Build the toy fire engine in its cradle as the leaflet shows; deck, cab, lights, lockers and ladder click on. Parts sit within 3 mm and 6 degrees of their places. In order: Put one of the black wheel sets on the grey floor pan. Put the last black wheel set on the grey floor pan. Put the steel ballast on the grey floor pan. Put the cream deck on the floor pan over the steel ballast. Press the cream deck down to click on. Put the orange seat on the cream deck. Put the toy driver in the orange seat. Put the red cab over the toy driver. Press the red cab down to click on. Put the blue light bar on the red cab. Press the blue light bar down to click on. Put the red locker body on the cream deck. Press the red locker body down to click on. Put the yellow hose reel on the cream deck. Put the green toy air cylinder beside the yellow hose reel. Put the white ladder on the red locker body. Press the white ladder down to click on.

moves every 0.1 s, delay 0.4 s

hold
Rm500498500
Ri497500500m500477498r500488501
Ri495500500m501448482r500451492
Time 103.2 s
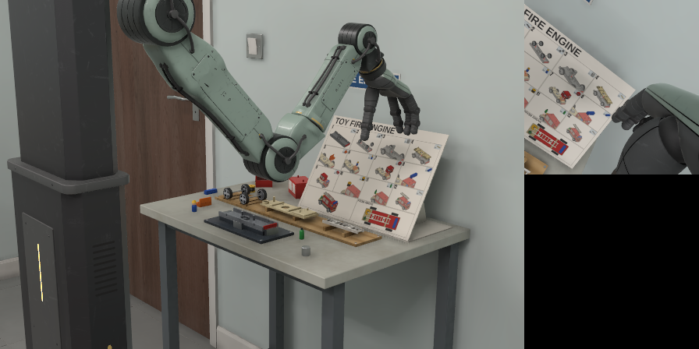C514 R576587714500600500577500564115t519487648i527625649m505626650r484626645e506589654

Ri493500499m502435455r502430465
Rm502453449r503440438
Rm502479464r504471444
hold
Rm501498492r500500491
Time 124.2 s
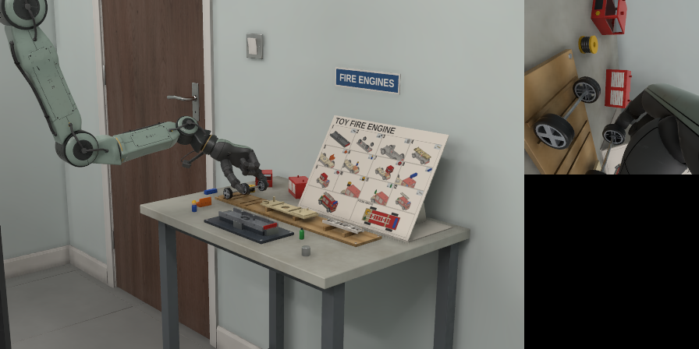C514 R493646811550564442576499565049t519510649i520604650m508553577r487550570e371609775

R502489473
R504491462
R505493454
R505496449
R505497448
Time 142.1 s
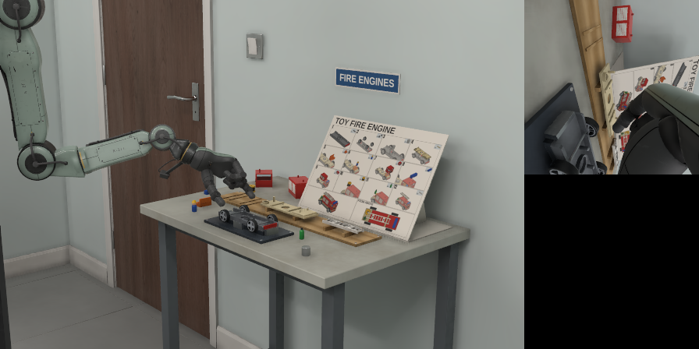C514 R483642761551564442576498564055t519505648i519607650m508552589r486548580e349614759

R529497460500505500500t500509500i501490500
R530498460500505499500t500507500i500495500
R530499460500505499500t500502500i500496500
R529501460500505499500t500502500
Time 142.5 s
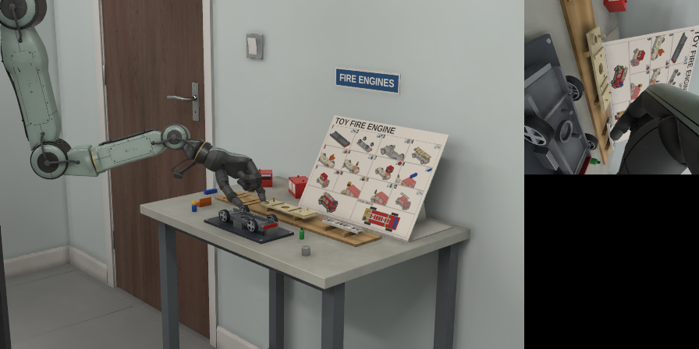C514 R494639746547564439580498559034t519519648i519593650m508552589r486548580e360613758

R529502460500505500500t501502499i501495499
R529504460500504500500t502515497i503484496m500500497r500501497
R529506461500504499500t500501500i500499500m500501500r501500500
R526509465500504499500t500506499i500495499m500500499r500500499
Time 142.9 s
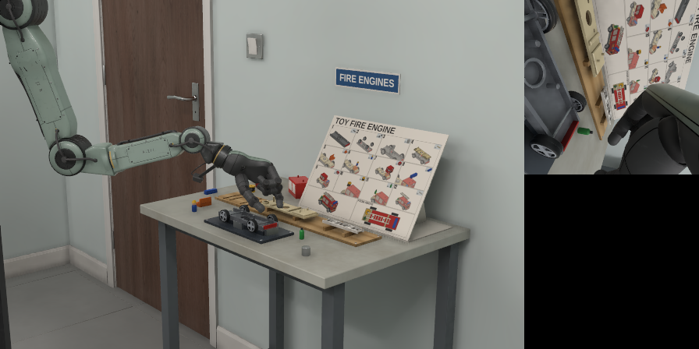C514 R507638728542564436585497553021t519528648i520585650m508552589r486548580e374610755

R522510471500504499500t499493502i498509502m500500502r500500502
R515511480i499505501r500500501
R510509488500501500500
R505506495
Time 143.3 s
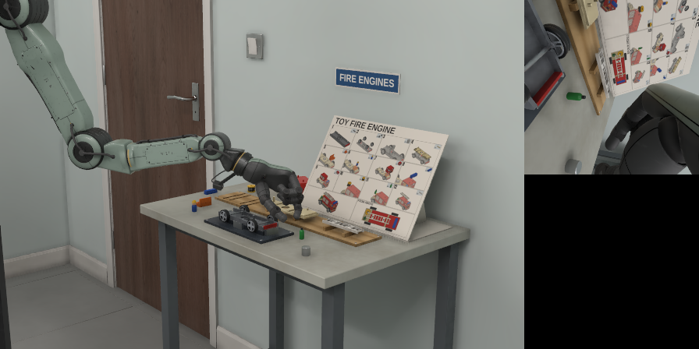C514 R520640710538564433588497547007t520536647i522574648m508552588r486549578e389604749

R501502499
hold
hold
R500505500
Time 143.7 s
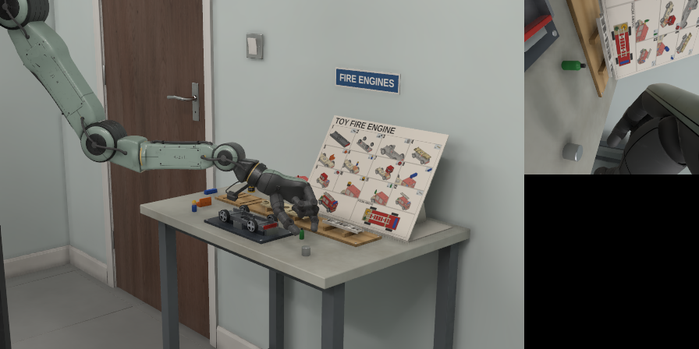C514 R527645700535564432590497543017t519530649i520582650m508552590r487548580e398598744

R500511500
R499516499500501500500
R499517499
R499515500
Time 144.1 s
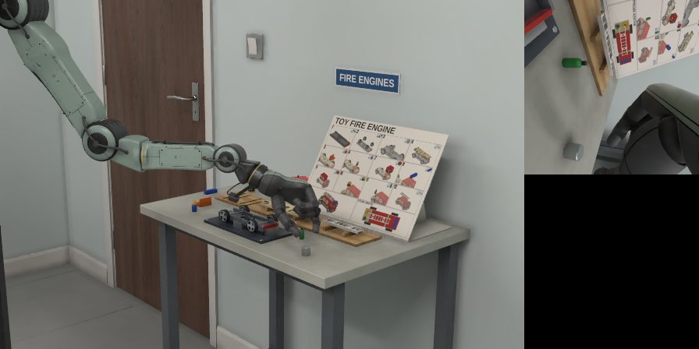C514 R527645699535564432590497543018t519530649i520582650m508552590r487548580e398598744

R499511500
R499508500
R500505500
R500503500
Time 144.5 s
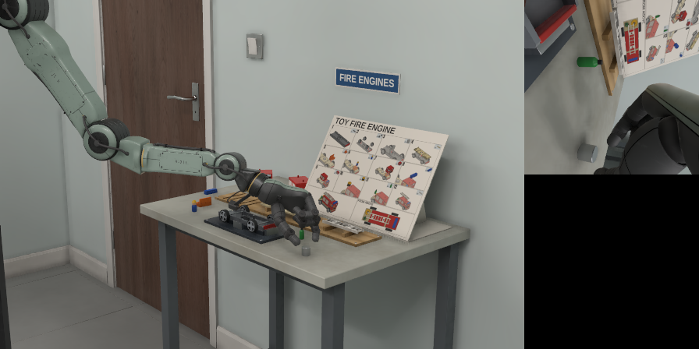C514 R527651699534564432591497542018t519530649i520582650m508552590r487548580e399597744

R500501500
hold
hold
Rt500505500i500497500
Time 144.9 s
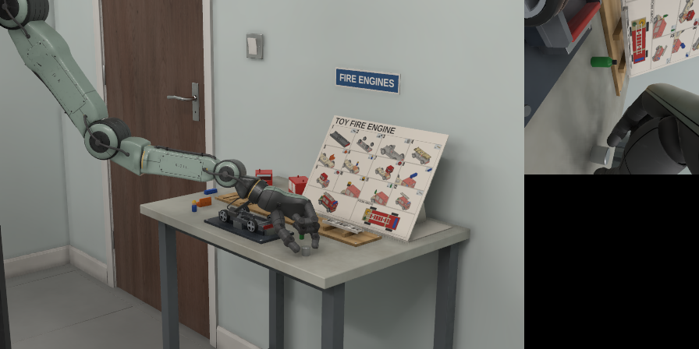C514 R527655699534564431591497542018t519530649i520582650m508552590r487548580e400597744

Rt500506500i500496500
Rt500506500i500496500
Rt500505500i500496500
Rt500504500i500496500
Rt500504500i501495500
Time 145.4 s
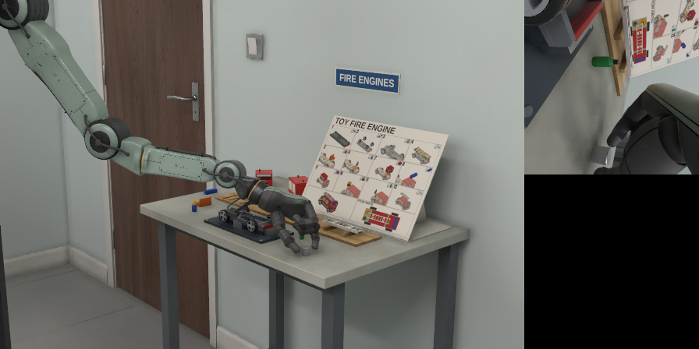C514 R527655699534564431591497542015t519532649i520581650m508552590r487548580e400597744

Rt500500499i500498500
Rt501505498i501495498m500500499r500500499
Rt501511497i501490497m500500496r500500496
Rt501516496i502486496
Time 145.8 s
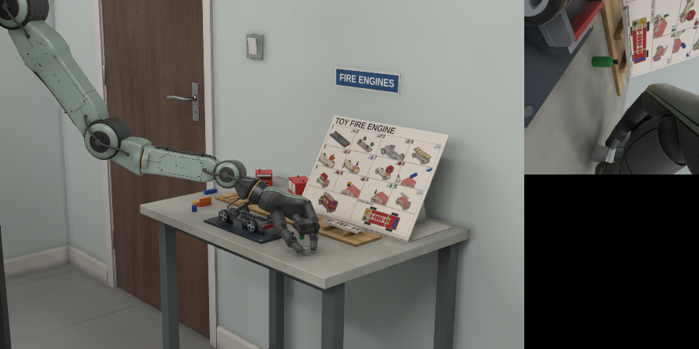C514 R527655699534564432591497542008t519537649i521577650m508552590r487548580e400597744

R500499500i502487496m500500496r500500496
R500498500m500500496r500500497
R500495500m500500496r500500497
R499491500t502515496i502487496m500500496r500500497
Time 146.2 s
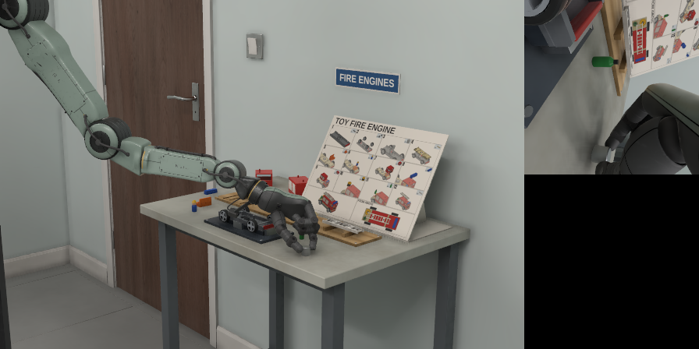C514 R527655699534564432591497542006t520538648i521575650m508552587r487549577e400597744

R499486500m500500496r500501497
R500482500
R501485500m500500496r500501497
R500493500
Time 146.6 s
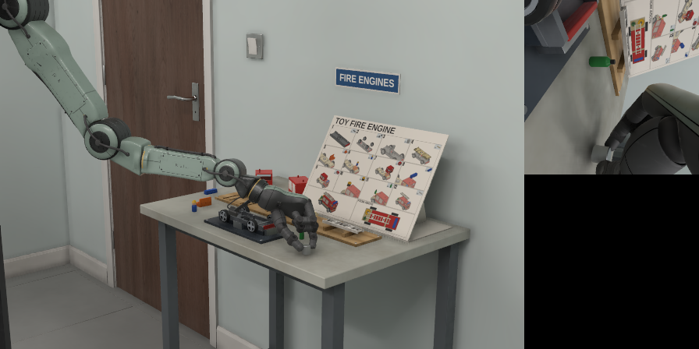C514 R527654699534564432591497542005t519539648i521574650m508552582r487549573e400597744

R500498500m500501497r500501497
hold
hold
Rm500501500r499501499
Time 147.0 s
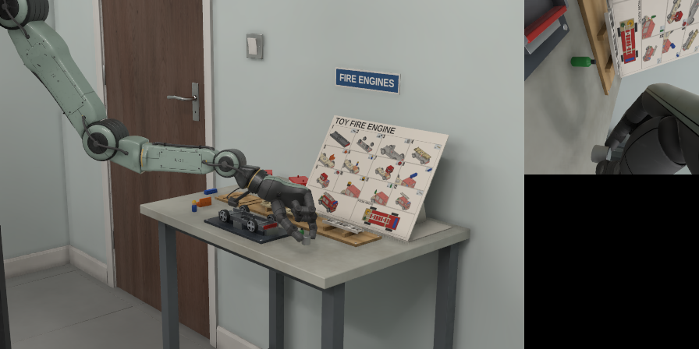C514 R527648699534564432591497542005t519539649i521574650m508553578r487550570e398598744

R499498501
R497492504
R494486510499501500500
R487484520499503500500
R480485530500504500500
R475487537500505500500
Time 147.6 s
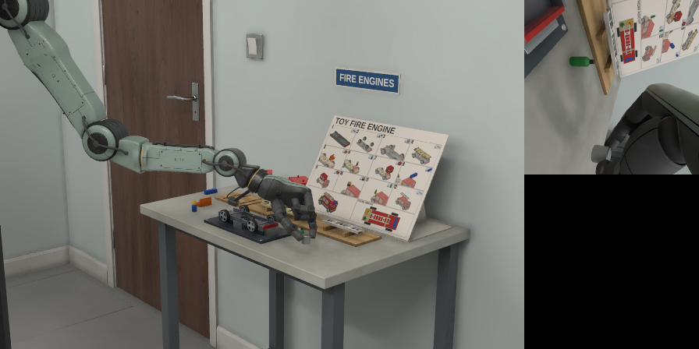C514 R527648699534564432591497542006t519539649i521574650m508554576r486551567e398598744

R472490542500506500500
R471494544500507500500
R470497545499507501500
R470499545499506501500
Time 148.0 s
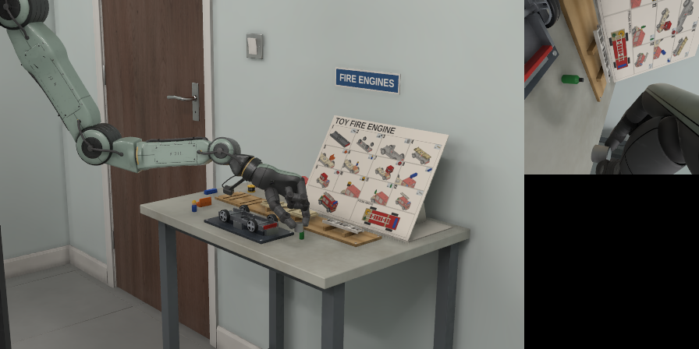C514 R521641707532564430592497539006t519539649i521575650m508554576r486551567e392602749

R470502545500506500500
R471505545500506500500
R471507544499506501500
R474510539500506501500
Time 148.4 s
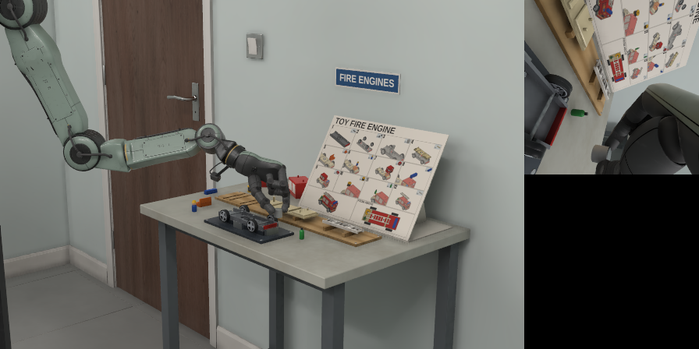C514 R509638726526564428595497531006t519539649i521575650m508554576r486551567e380608757

R479513532500505501500
R486514522
R491514513500502500500
R496509505500501500500
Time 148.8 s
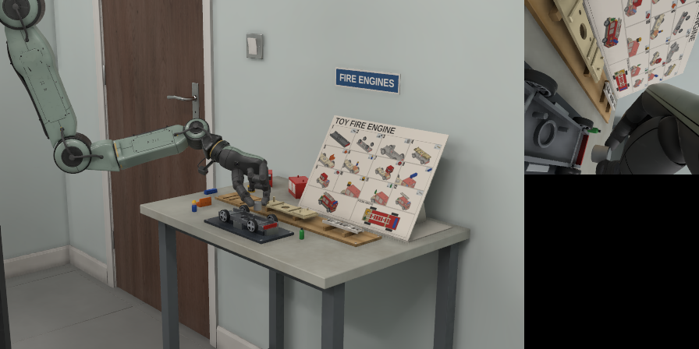C514 R495640745520563425597497523006t519539649i521575650m508554576r486551567e371611763

hold
hold
R500500500
hold
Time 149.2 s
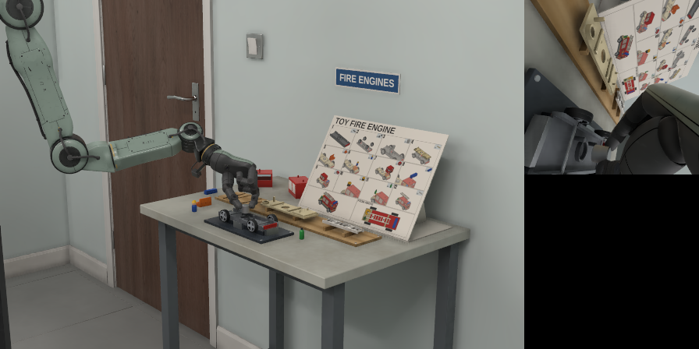C514 R488645755516563424598497518006t519539649i521575650m508554576r486551567e368611765

R500502500500500501500
R500504500
R500504501
R500503501
R500503500
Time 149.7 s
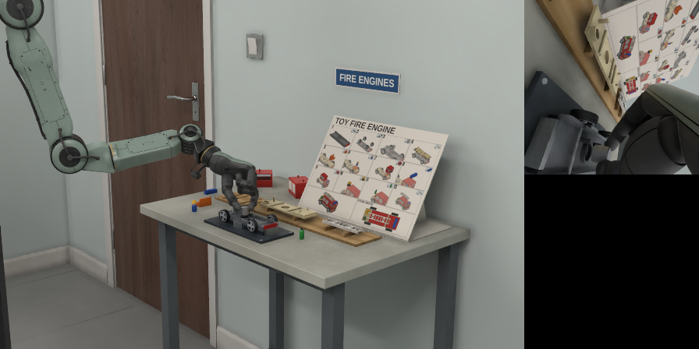C514 R488646756515563424598497518006t519539649i521575650m508554576r486551567e368611765

R500503500
R500504500
R500503500
hold
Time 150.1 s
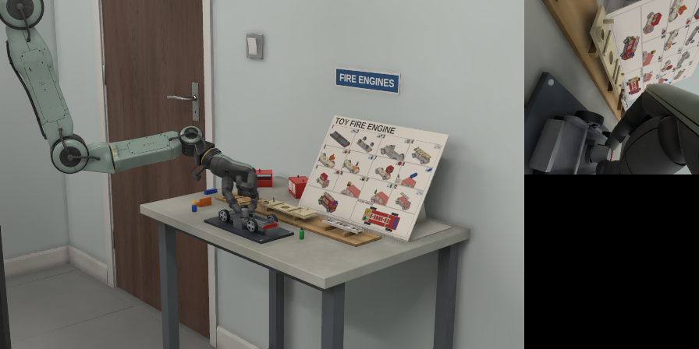C514 R488648756515563424598498518006t519539649i521575650m508554576r486551567e368611765

R500500500t503515495
hold
hold
Rt502511497i501490497
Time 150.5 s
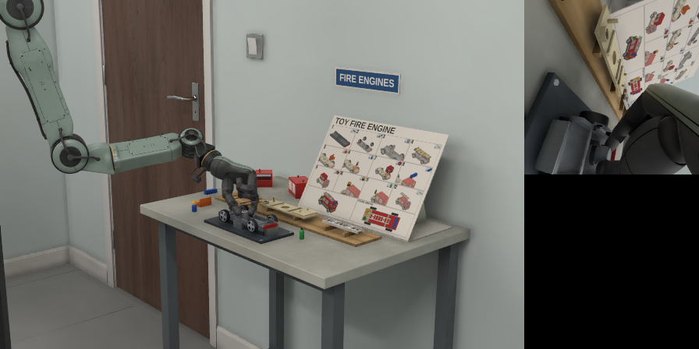C514 R488649756515563424598498518006t519539649i521575650m508554576r486551567e368611765

Rt500504499i500497499
Rt499500500i500501500
Rt500499500
Rt500499500
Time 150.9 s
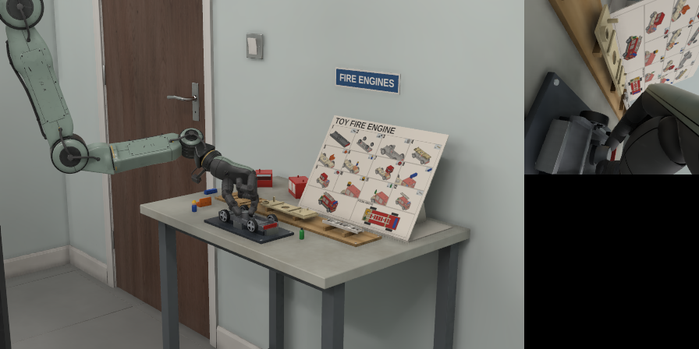C514 R488649756515563424598498518006t520539648i521575650m508554576r486551567e368611765

Rt500499500i500501500
Rt500497500i499503500
Rt500497500i499504500
Rt500496500i499502500
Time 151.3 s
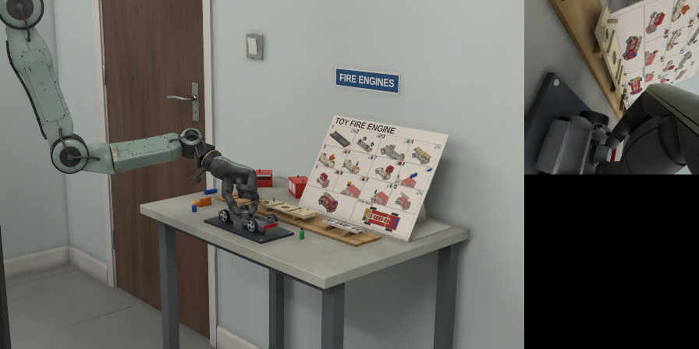C514 R488649756515563424598498518009t519537649i521576650m508554576r486551567e368611765

Ri500499500
hold
R499498500
R499494500
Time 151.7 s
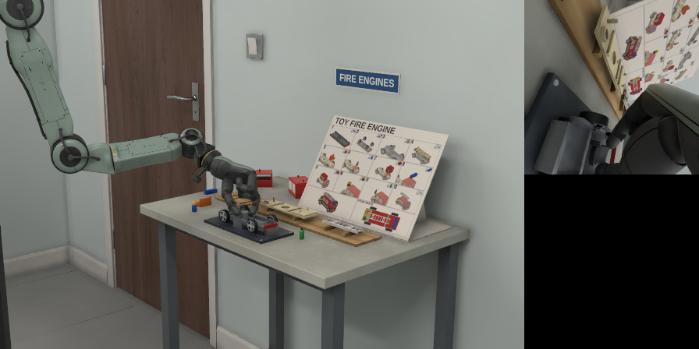C514 R488649756515563424598498518012t519536648i520580650m508554576r486551567e368611765

R500488500t500498500m500499503r500499504
R500484500t500499500i500501500m500499504r500499506
R500481500m500499509r500499507
R500481499m500499505r501499507
R501487500m500500503r501499506
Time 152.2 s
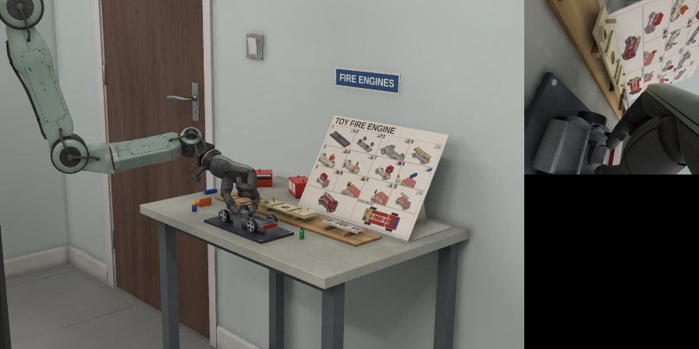C514 R488648756515563424598498518014t519533649i520578650m508554576r486551567e368611765

R500496500m500500503r501499505
Rr500499503
hold
R501500501t500498500i499502500m499500503
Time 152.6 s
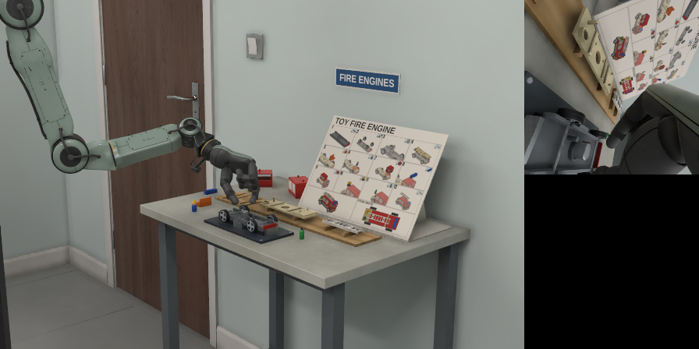C514 R488641756515564424598498518014t519532649i520579650m508553583r486550575e368611765

R505498503500498500500t500495500i499506500
R509497507500495500500t500491500i499509500m500500503
R515496511500492501500t500490500i499511500
R520496515501490500500t501489500i500511500m500500501
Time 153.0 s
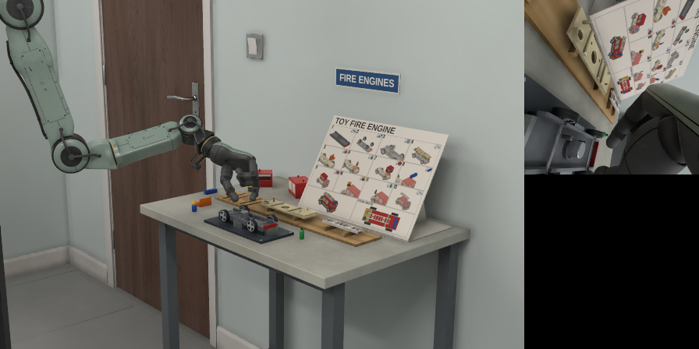C514 R488640756515563424598498518014t519532649i520580650m508552586r487548580e369611766

R524497517501489500500t500489500i500511500
R525499519500487500500t500488500i500511500
R526500519500486500500
R526503519501486500500
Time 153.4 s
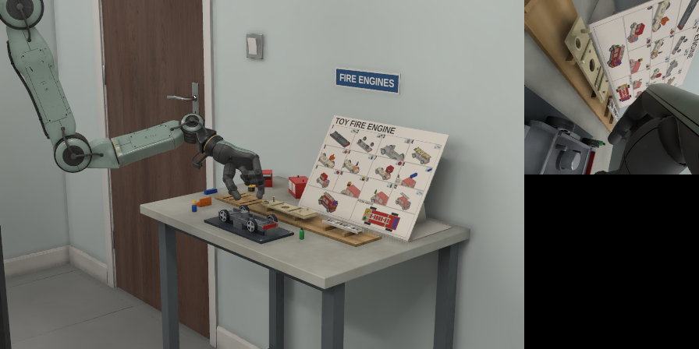C514 R492639759520563425597499525027t519524649i519588650m508552589r487548580e371611766

R527504519501487500500
R526507519501487500500
R524509517501488500500
R520511514501489500500
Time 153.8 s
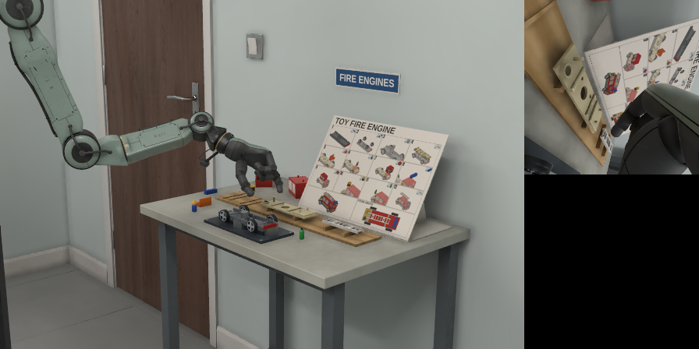C514 R504638767533564430591499542047t519511649i519602650m508552590r487548580e377609767

R514511510501492500500
R508509506501495500500
R503506503
hold
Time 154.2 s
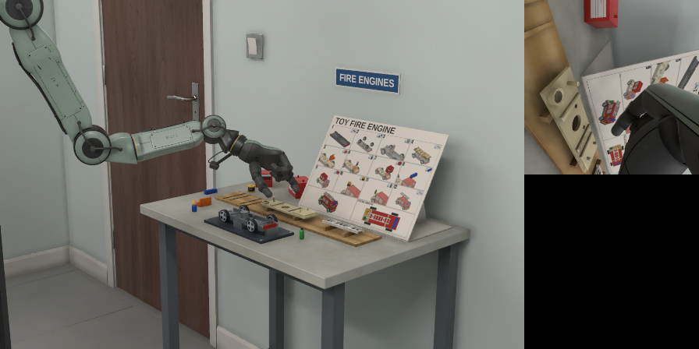C514 R516641775545564438581499558049t519509649i519603650m508552590r487548580e384606769

R500500500
hold
R500501500
R500506500
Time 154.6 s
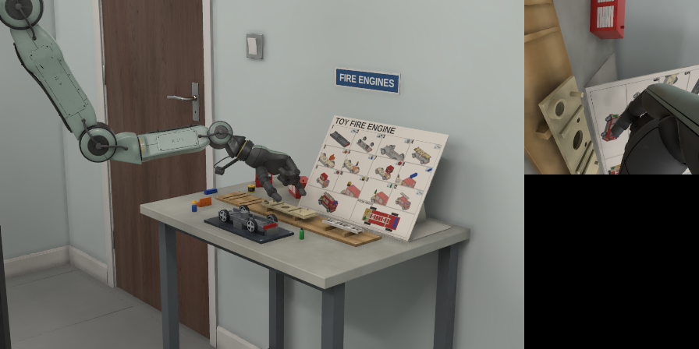C514 R520645779549565442576499564049t519509649i519603650m508552590r487548580e387604769

R500511500499500499500
R500515499
R500517500
R500514500
R500511500
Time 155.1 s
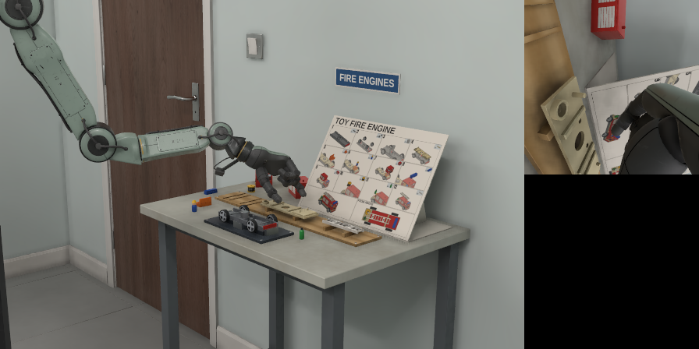C514 R520646779550565442576499565049t519509649i519603650m508552590r487548580e387604769

R500507500
R500504500
R500502500
hold
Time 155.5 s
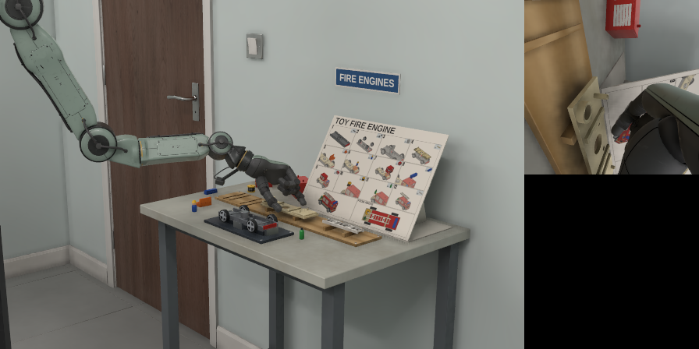C514 R520652778550564442576499564049t519509649i519603650m508552590r487548580e387604769

hold
Rt500504500i500499500
Rt500507500i500496500
hold
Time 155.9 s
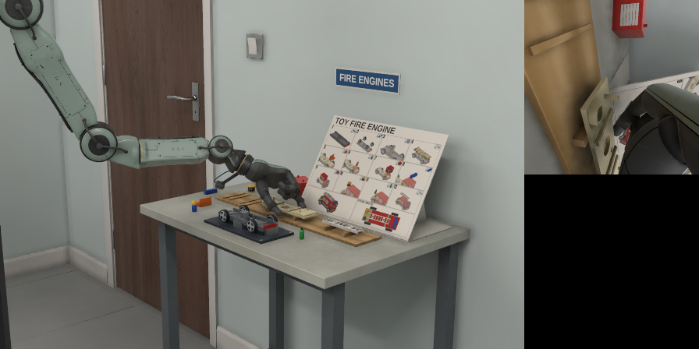C514 R520655778550564442576499565049t519509649i519603650m508552590r487548580e388604769

Rt500505500i500496500
Rt500504500i500495500
Rt500504500i500495500
Rt500504500i500495500
Rt500503500i500495500
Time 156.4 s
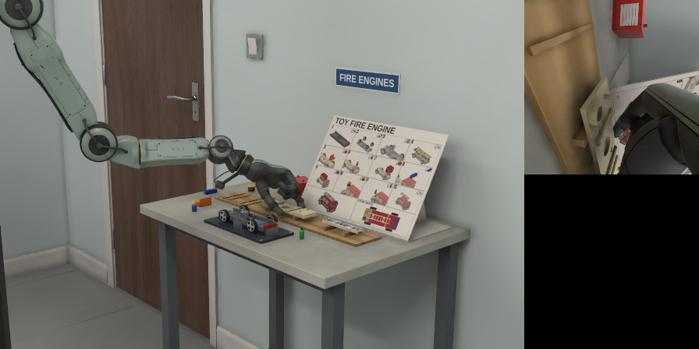C514 R520655778550564442576499565041t519516649i519599650m508552590r487548580e388604769

Rt500503500i500495500
Rt501500500i500499500
Rt501509499i501490499m500500498r500500498
Rt501519497i502481497m500500496r500500496
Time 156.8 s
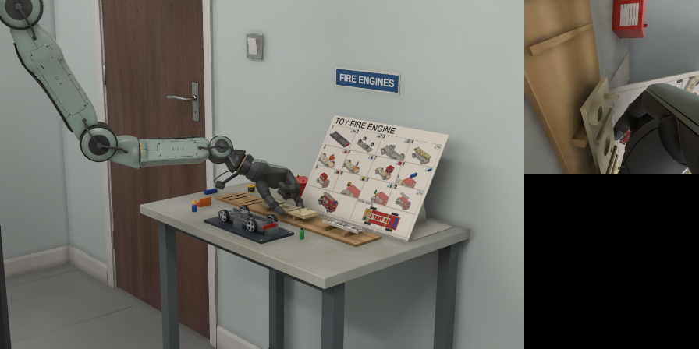C514 R520655778550564442576499565034t519520649i519593650m508552590r487548580e388604769

Rt502526495i504475495
R500499500i503476495m500500496r500500496
R500497500t502527494i504474494m500500496r500500497
R500493500i503474494m500500496r500500497
R500489500m500500496r500501497
R500485500m500500496r500501497
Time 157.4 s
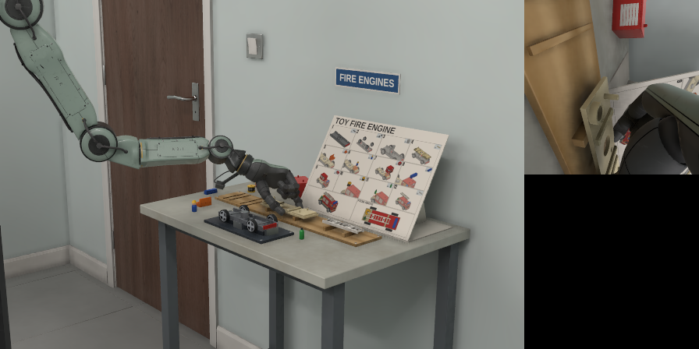C514 R520655778550564442576499565031t520522649i520591650m508552586r487548576e388604769

R500483500
R499488500m500500497r500501497
hold
R500500500m500501498r500501498
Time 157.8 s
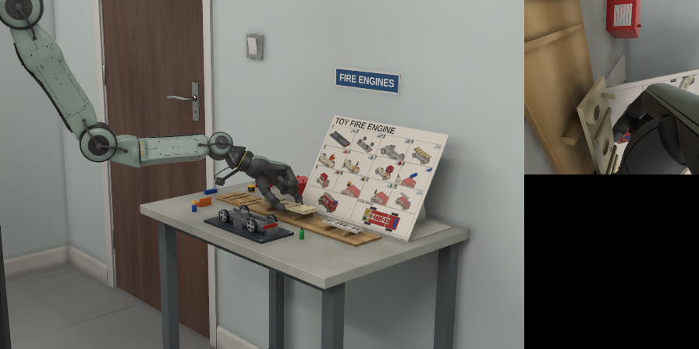C514 R520651778550564442576499565030t520522649i520591650m508553581r487549572e387604769

Rr500501498
R500499499
R495495495
R490490491
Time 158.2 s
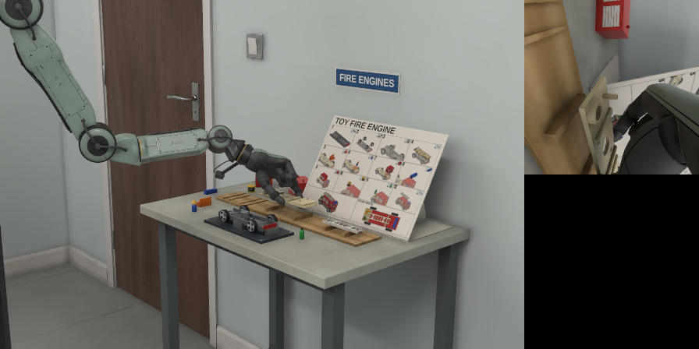C514 R520647778550564442576499565030t520522649i520591650m508553577r487550569e387604769

R483487484
R478486478
R472489473
R469492470501500500500
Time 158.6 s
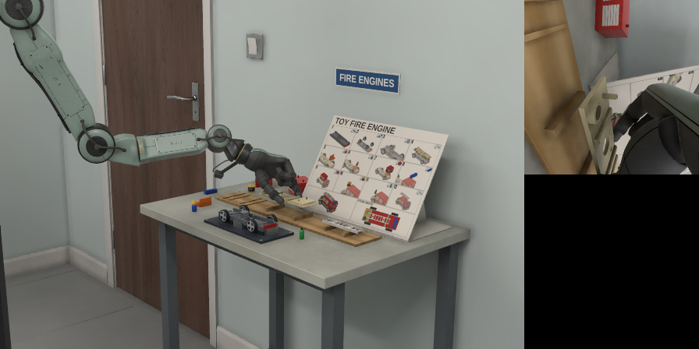C514 R519646777550564442576499565031t520522649i520591650m508554576r487551567e386605768

R467498469
R468502469
R471507472
R476511477
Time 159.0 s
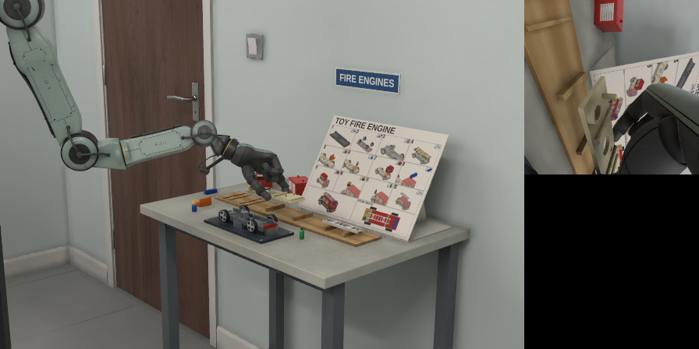C514 R509641767551564442576498565031t520522649i520591650m508554576r487551567e376609764

R484513484
R491512490
R496507495
hold
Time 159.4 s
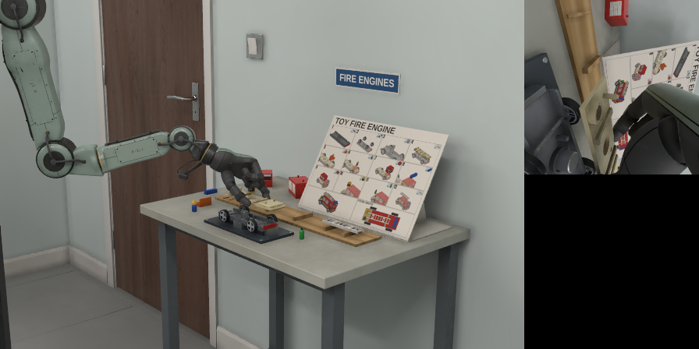C514 R495642754551565443576498565031t520522649i520591650m508554576r487551567e362613759

hold
hold
R499501501
R499502501
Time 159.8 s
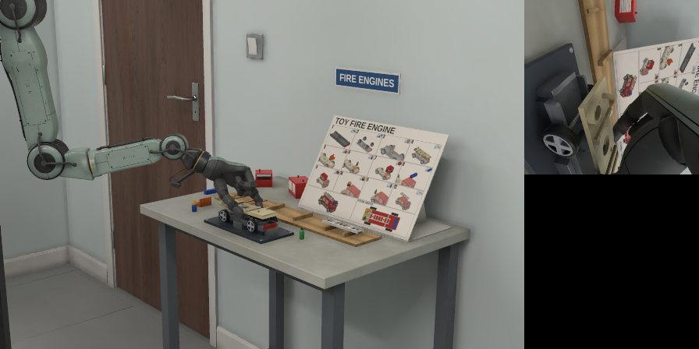C514 R492646751551565443576498565031t520522649i520591650m508554576r487551567e356614758

R499503500
R500503500
R500503500
R500503500
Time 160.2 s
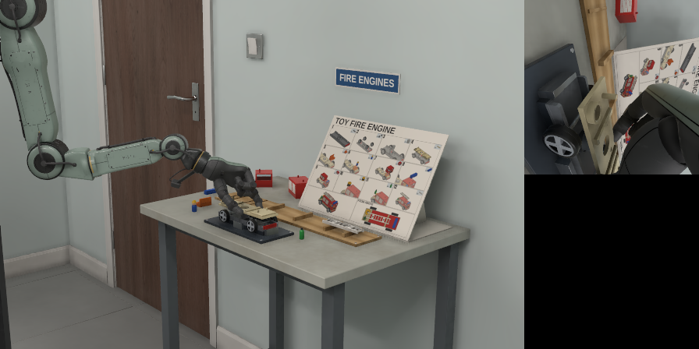C514 R491647751550565443576498565031t520522649i520591650m508554576r487551567e356614758

R500503500
R500503500
R500503500
R500503500
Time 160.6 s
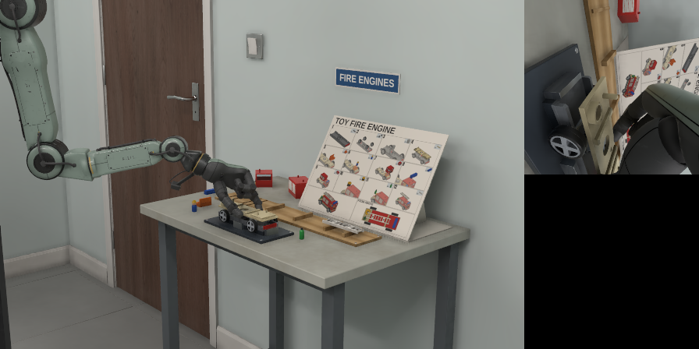C514 R491648751550565443576498565031t520522649i520591650m508554576r487551567e356614758

R500503500
R500503500
R500502500
R500501500
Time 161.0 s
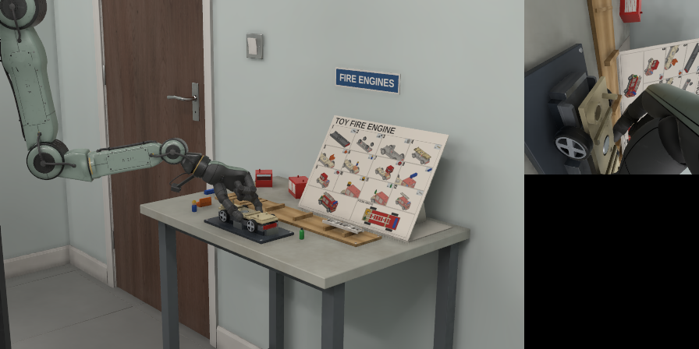C514 R491650751550565443576498565031t520522649i520591650m508554576r487551567e356614758

hold
R500500501501500501500
hold
R500500500500500500500
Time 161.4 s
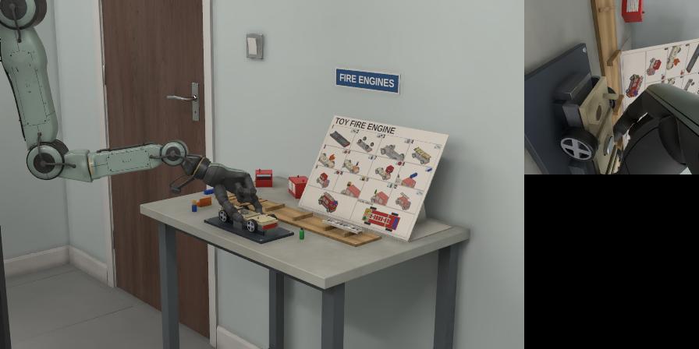C514 R491651751550565443576498565031t520522649i520591650m508554576r487551567e356614758

hold
Rt502520496i502480496
Rt501507499i501493499
Rt500499500i500501500
hold
Rt500499500
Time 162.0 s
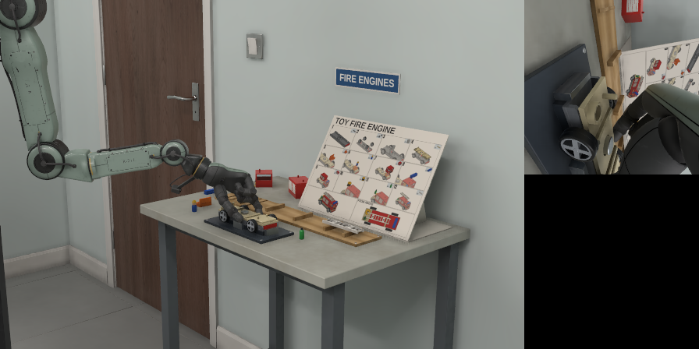C514 R491651751550565443576498565031t519522649i520591650m508554576r487551567e356614758

Ri500501500
Rt500498500i500503500
Rt500493500i500507500m500499504r500499504
Rt500493500m500500507r500497507
Rt500495500i500503500m500500507r500498509
Rt500499500m500500507r500499507
R500498500m500499506r500500505
R500495500m500499505r500500503
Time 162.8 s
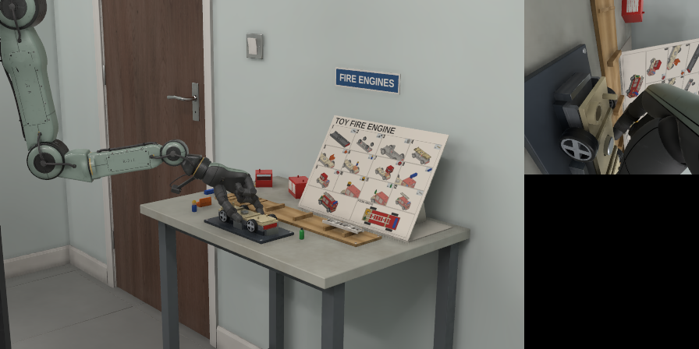C514 R491651751550565443576498565038t519518649i520596650m508553577r487551568e356614758

R499491499m500500503r500500502
R497488498
R494487495
R491486492
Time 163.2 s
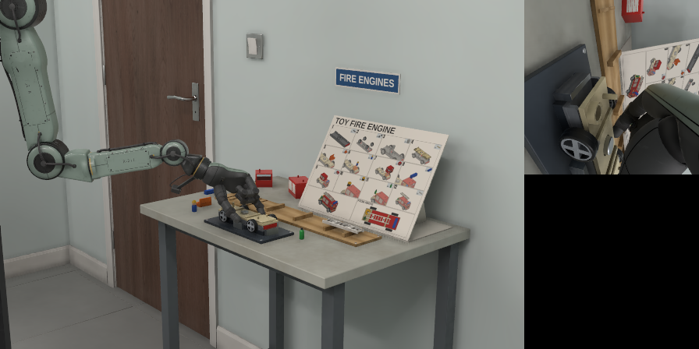C514 R491651751550565443576498565043t519513649i520599650m508553587r487549577e356614758

R487489489
R485494488
R488501489
R492505492
